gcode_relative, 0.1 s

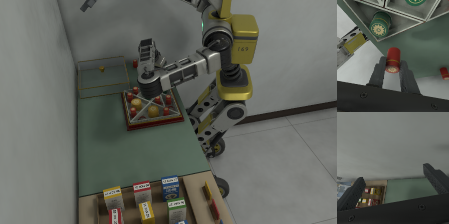R 570 139 1270, 51 70 -50, 52 -71 -47, 110. L 317 4 884, -16 -39 -91, 92 -40 1, 26. Base. Camera 175 1198 1720, 6 -73 -68, -100 -7 0

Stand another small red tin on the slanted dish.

T2 G91 G1 X-8.8 Y21.0 Z0.1 A-0.2 B0.0 C-1.0 S0.3
